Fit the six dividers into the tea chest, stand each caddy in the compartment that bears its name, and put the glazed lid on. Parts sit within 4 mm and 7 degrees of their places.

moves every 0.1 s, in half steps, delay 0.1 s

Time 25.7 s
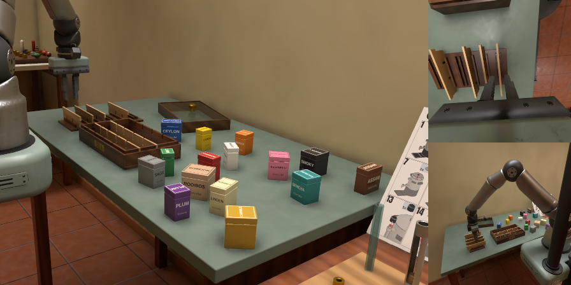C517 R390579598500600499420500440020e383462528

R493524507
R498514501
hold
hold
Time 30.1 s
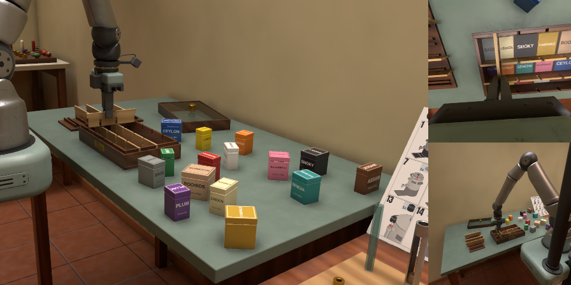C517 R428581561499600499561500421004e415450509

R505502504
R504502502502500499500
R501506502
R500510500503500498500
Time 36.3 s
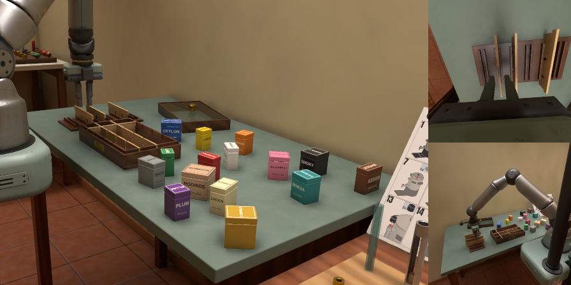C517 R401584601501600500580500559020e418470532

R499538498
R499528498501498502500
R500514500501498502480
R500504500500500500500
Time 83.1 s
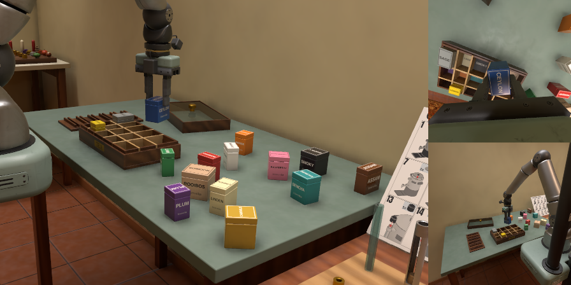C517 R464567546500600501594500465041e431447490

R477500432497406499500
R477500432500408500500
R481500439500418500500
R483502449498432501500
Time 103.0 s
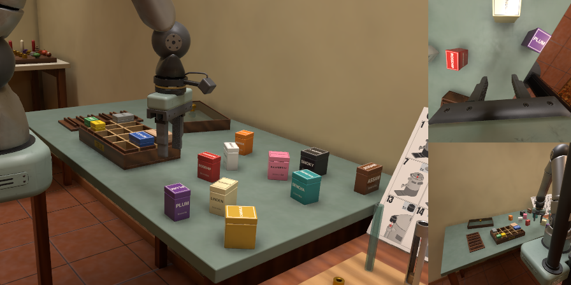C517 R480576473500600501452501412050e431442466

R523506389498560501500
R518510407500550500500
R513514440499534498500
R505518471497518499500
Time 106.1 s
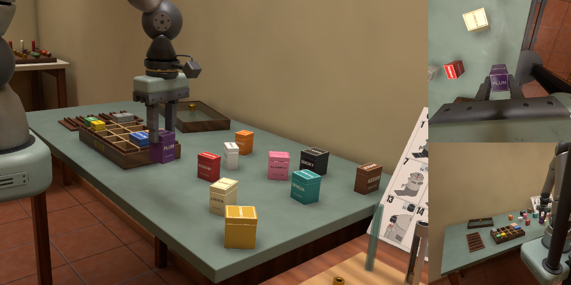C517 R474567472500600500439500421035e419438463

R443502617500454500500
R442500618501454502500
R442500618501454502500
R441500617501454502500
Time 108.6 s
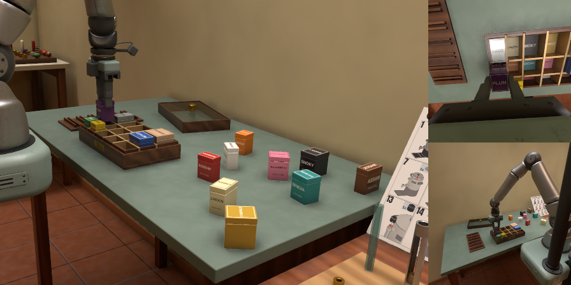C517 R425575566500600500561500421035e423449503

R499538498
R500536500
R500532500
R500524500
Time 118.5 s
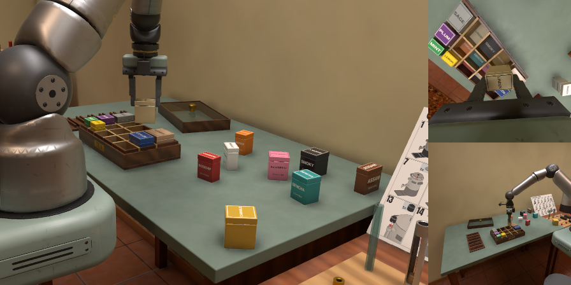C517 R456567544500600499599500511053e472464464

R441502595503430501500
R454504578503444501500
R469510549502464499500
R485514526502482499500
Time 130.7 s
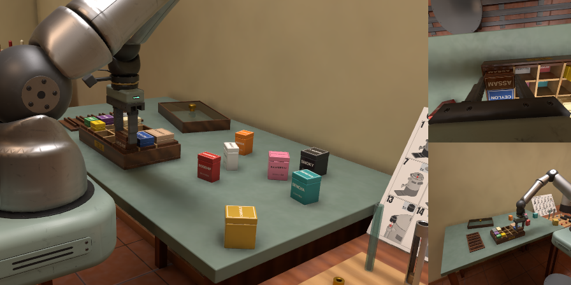C517 R448584518500600500438500579059e492473458

R500506500
hold
hold
hold
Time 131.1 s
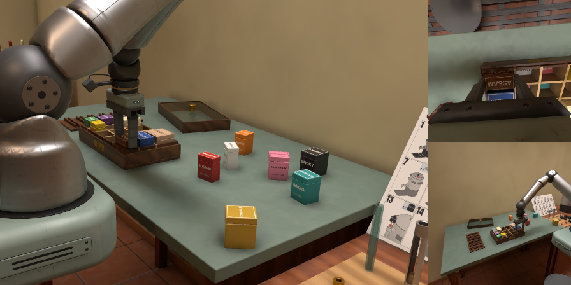C517 R448586518500600500438500579059e492474459

R500500500500500500510
R500500500500500500509
hold
hold
R500492500
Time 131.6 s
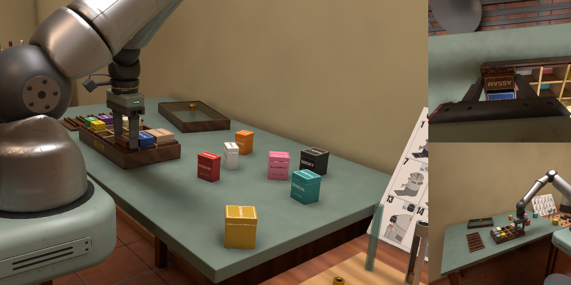C517 R449586518500600500438500579068e492474459

R500480500
R504466495500504500500
R512454485500512500500
R529460468500526500500
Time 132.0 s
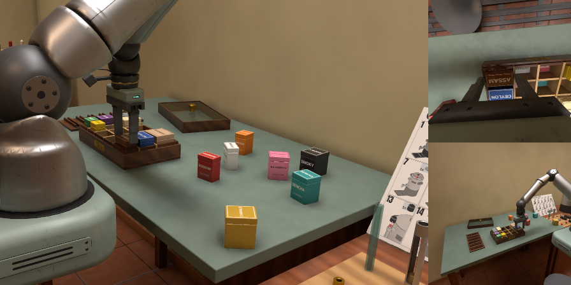C517 R449582517500600500439500580068e492472456

R548480444500544500500
R564494425498560501500e506456423
R575498412500568500500e503454414
R579500404500570500500e492452411
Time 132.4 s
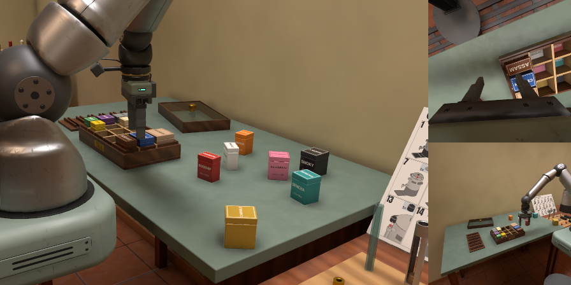C517 R459576506500600500468500595068e492462443

R579502399498572501500
R579500399500572500500
R581500398500572500500
R578500395498572501500
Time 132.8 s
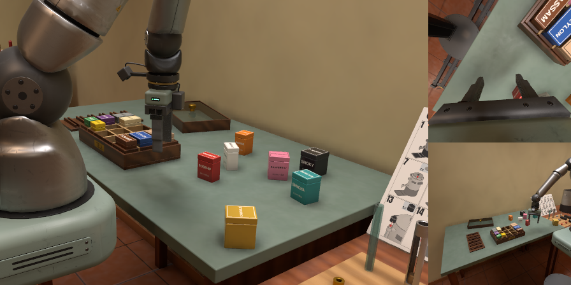C517 R477576484500600500523500597068e488451423

R577500393498570501500
R575500390499570498500
R574500388499572498500
R573500389500572500500
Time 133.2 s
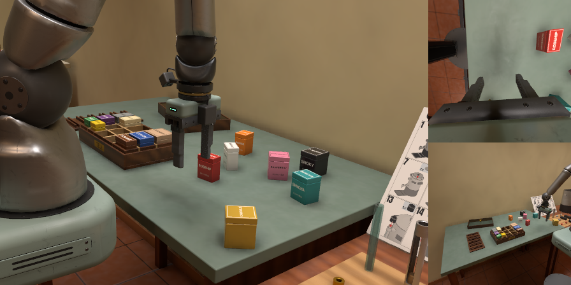C517 R494576460500600500571500570068e481445407

R570500389498572501500
R562502398497566499500e491498459
R553506411499558498500
R539512434500544500500
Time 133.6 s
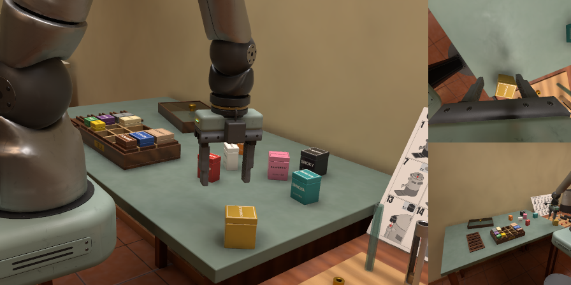C517 R509576436500600500597500523068e477443397

R522518463498524501500
R509516485497510499500
R502508496
hold
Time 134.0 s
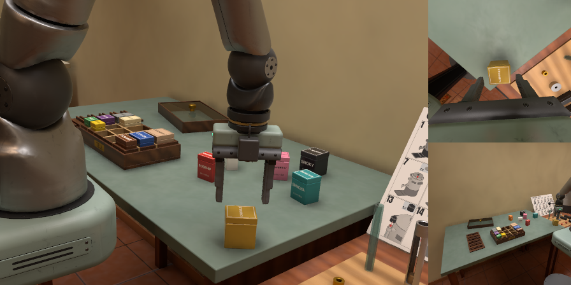C517 R515580426499600500600501500068e479445393

hold
hold
R500514500
R500530500
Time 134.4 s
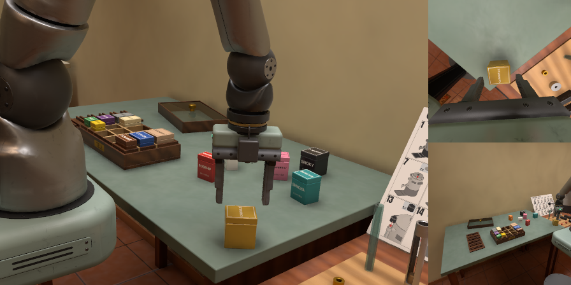C517 R515580426500600500600500500068e479445394

R500538500
R500534500502502499500
R501522502
R500508500500500500460
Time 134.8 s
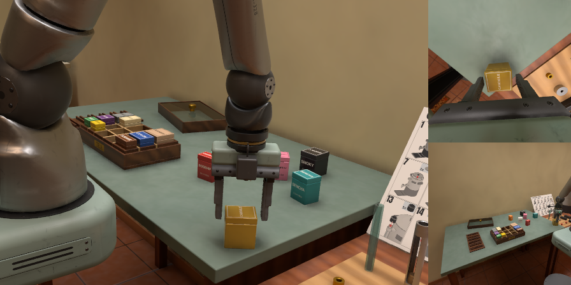C517 R515588426500600500600500499068e486448396

R500502500500500500460
R500500500500500500460
R500500500500500500490
R500500500500500500490
R500500500500500500490
R500498500
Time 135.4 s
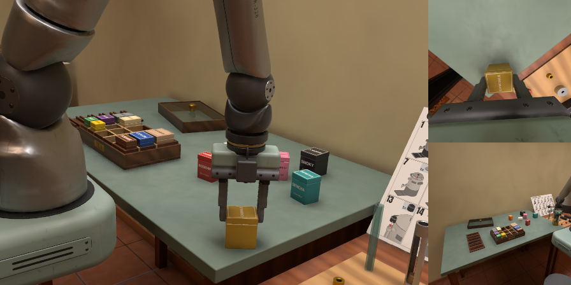C517 R515588426500600500600500499053e487449396

R500488500
R500472500
R500442500
R499418503500502500500
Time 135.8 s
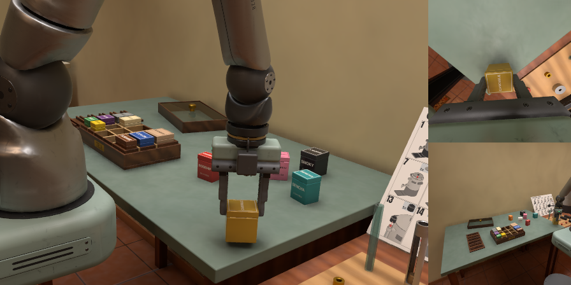C517 R515584426500600500600500499053e484447395

R491418515500508500500
R483434534500520500500
R470462566501538502500
R458488592501554502500
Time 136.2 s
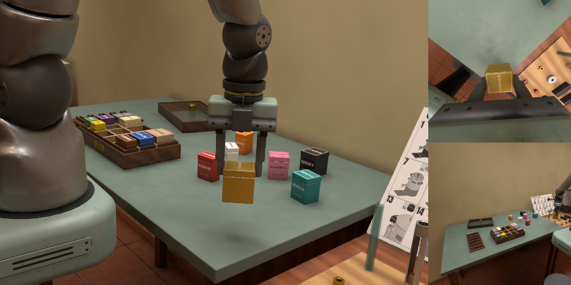C517 R512567431501600500599499487053e467439396

R450498609500564500500
R445500616500568500500
R446500618501570502500
R446500618501572502500e521512553
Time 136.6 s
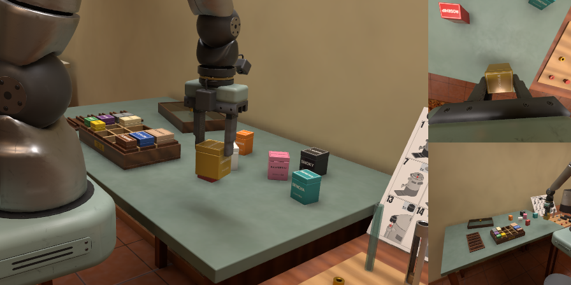C517 R501567456501600499581499442053e465438408

R443500617501572502500
R445500616502570499500
R446500618502570499500
R444500619501572502500
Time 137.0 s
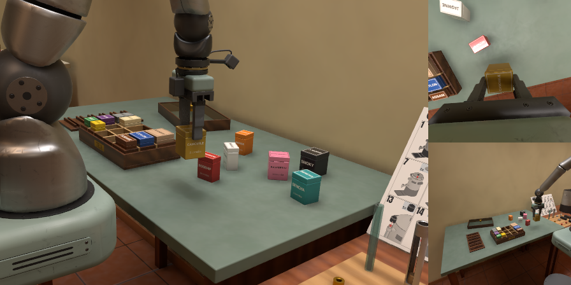C517 R489567482500600500539499408053e469441422

R444500619501572502500
R444500619502572499500
R445500616502570499500e488530580
R445500616500570500500e486534579
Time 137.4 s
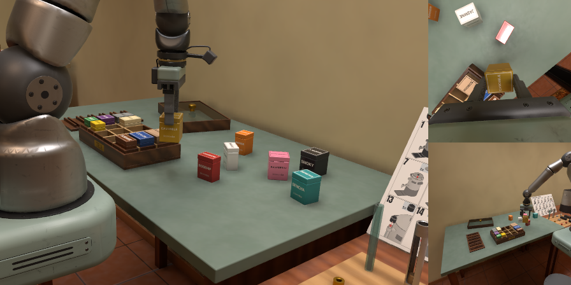C517 R476567508500600500485500401053e468447440

R445500616500570500500e477538580
R444498615502570499500e468540578
R451500603502562499500e469540571
R459504586502552499500e471538560
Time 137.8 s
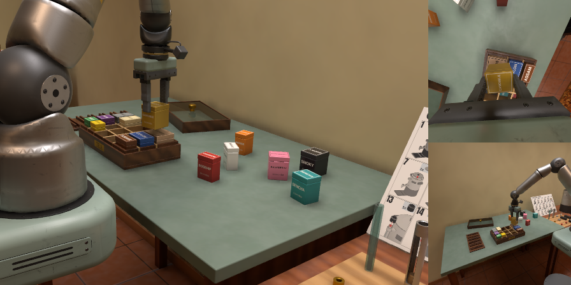C517 R464567534500600499437499423053e463455458

R474510556502534499500
R486512527502518499500
R496510509
hold
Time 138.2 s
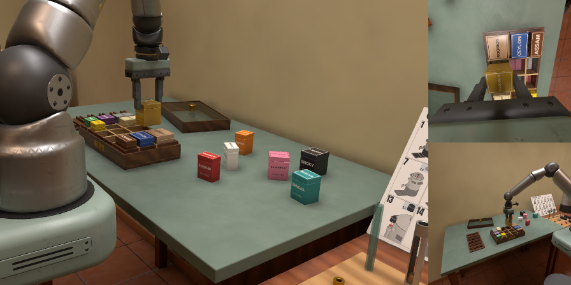C517 R459569545500600500421500439053e458462468

R502500499
R502498499
hold
hold
R500510500
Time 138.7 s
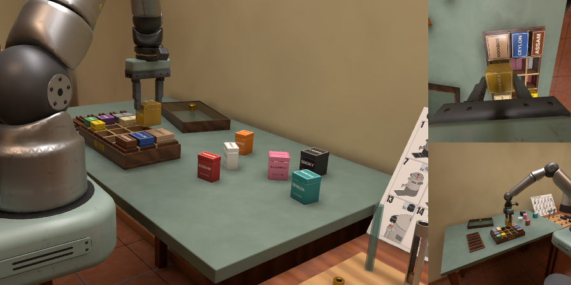C517 R459569545500600500421500439053e458462468

R499524498
R499532498498500501500
R500534500
R501536502
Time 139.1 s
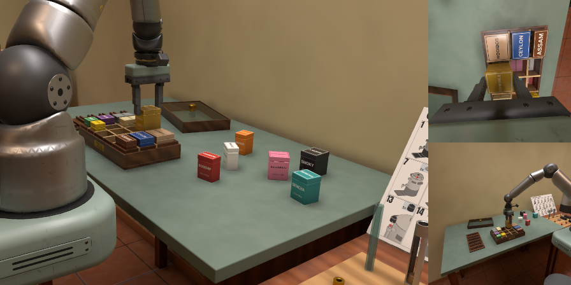C517 R459574545500600500421500439053e459464470

R500538500
R498536501
R498532501
R500524500
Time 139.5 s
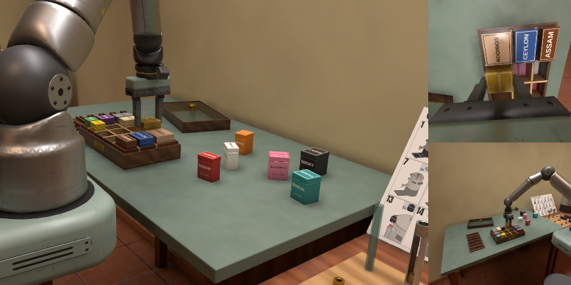C517 R459582545500600499421499439053e459468474

R502514499
hold
hold
hold
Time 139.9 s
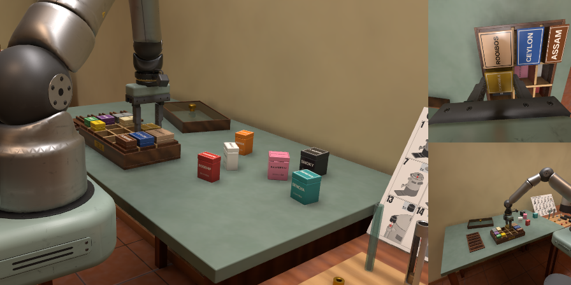C517 R459586545500600499421500439053e459470475

R500500500500500500510
R500500500500500500509
hold
hold
R500494500
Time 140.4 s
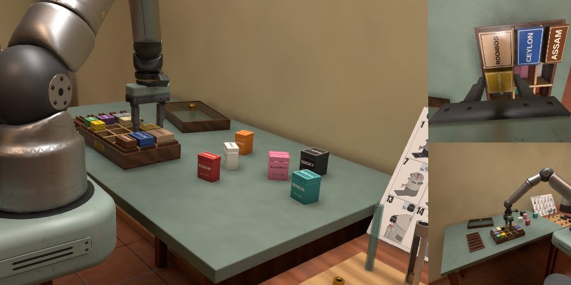C517 R459586545500600499421500439062e459470475

R500480500
R506466499
R519454493
R545460486500500500506
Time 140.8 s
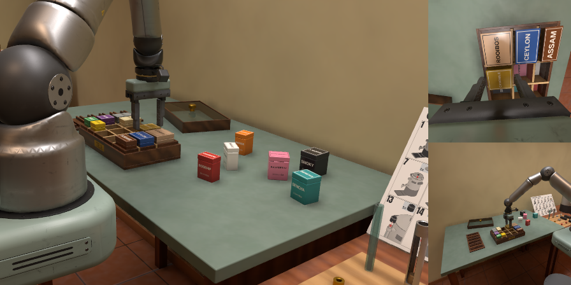C517 R459582545500600500421500439062e459468473

R575480477e540488473
R600496471e554496474
R615500466500498500500
R621502463
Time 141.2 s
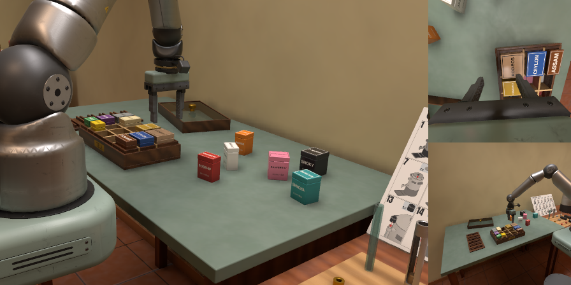C517 R475576540500600500421500439068e467464467

R621502463
R622500465500498500500
R622500465
R622500465
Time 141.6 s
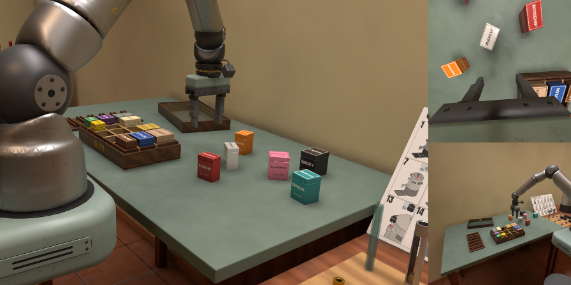C517 R502576532500600500422500438068e479466462

R622500465500498500500e559526473
R622500465e559530473
R622500462e555534478
R621500463e552538482
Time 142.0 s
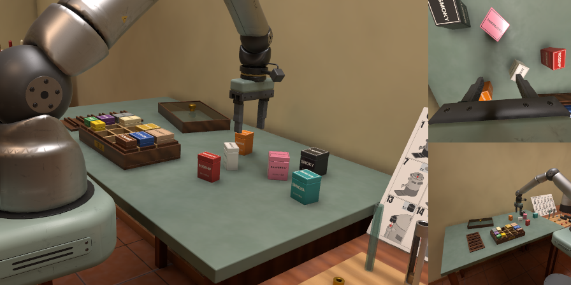C517 R529576524500600500422500437068e492471456

R622502465500498500500e552546482
R614504467
R599508469
R573512478
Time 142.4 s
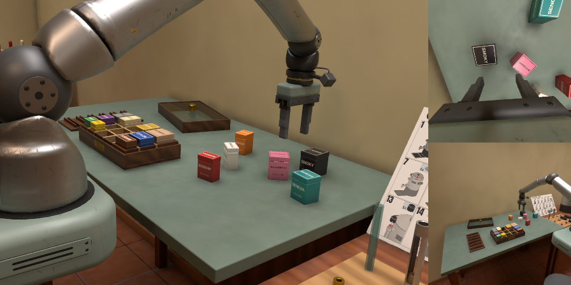C517 R556576516499600500423499436068e503482453

R540518489
R517516497501500497500
hold
R502500499
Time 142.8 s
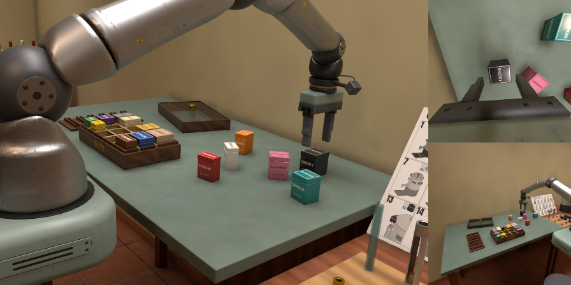C517 R567580513500600500423500436068e508489452

R500500500
hold
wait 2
R498500501
hold
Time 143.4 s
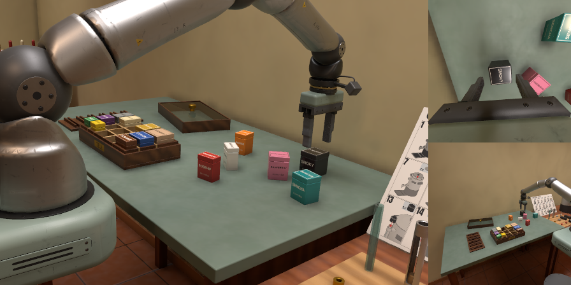C517 R567580513500600500423500436068e508489452

hold
hold
R500514500
R498530501500498500500
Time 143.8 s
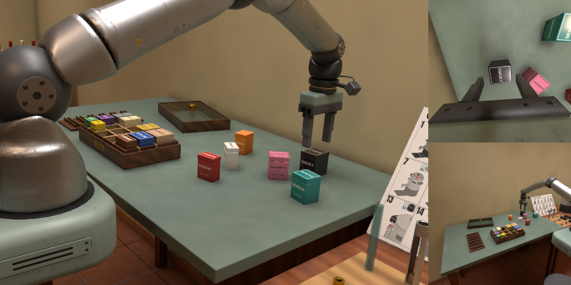C517 R567580513500600500423500436068e508489452

R497538499
R499536498
R500522500
R500508500500500500460
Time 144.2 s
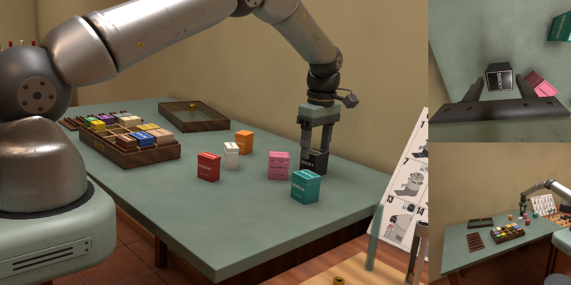C517 R566588513500600500424500435068e509492453

R500502500500500500460
R500502500500500500460
R500500500500500500490
R500500500500500500490
R500500500500500500490
hold
R500490500
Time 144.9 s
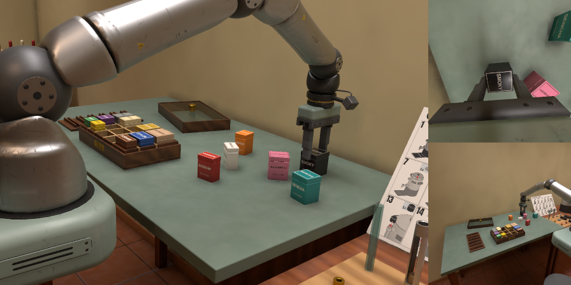C517 R566588513500600500424500435053e509492453

R500474500
R500444500
R498420501500498500500
R489418505500490500500e486462485
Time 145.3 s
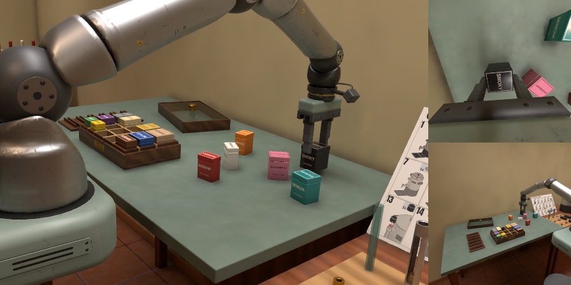C517 R566582513500600500424500435053e508489453

R473432510500478500500
R444458520500458500500
R414480532500436500500
R395496539498422501500
